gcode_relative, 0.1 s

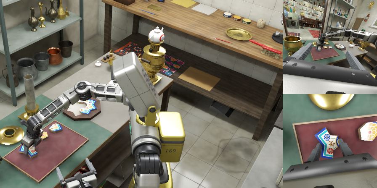R 607 -186 35, 22 -12 -97, -50 -87 0, 57. L 347 197 336, 39 -92 -7, -92 -39 2, 110. Base. Camera 247 1175 1461, -11 -79 -60, -99 7 9

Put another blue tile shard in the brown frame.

T1 G91 G1 X-4.7 Y-8.4 Z13.1 A0.1 B-0.6 C0.1 S46.6
